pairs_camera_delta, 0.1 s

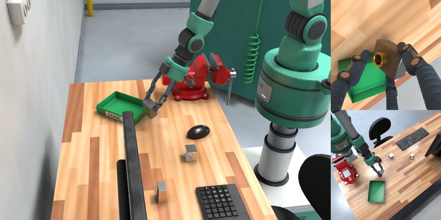R -45 -24 1422, -49 81 32, 24 48 -84, 59. Camera 894, 3 -82 -57

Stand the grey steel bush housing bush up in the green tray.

position x=-2 y=-17 z=+8 rotation rx=+8.1 ry=-7.3 rz=-6.9 grip=-10
